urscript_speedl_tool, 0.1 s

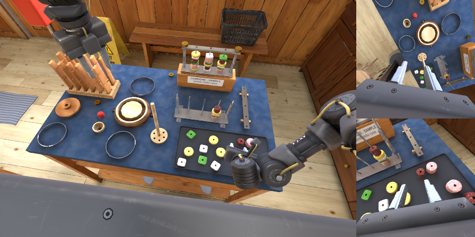R 253 668 268, 24 71 67, 94 0 -35, 46. L -227 335 378, 0 100 0, 71 0 70, 44. Base. Head 7 58. Camera 756, 0 85 53, 100 0 0

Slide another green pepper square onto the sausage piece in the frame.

speedl(in_tool([-0.130, 0.141, -0.052, -0.14, 0.02, 0.18]), a=5) # right
rq_move(149) # right
speedl(in_tool([0.000, 0.000, 0.000, 0.00, 0.00, 0.00]), a=5) # left
rq_move(152) # left
set_base([0.000, 0.000, 0.00])
set_head([0.00, 0.00])
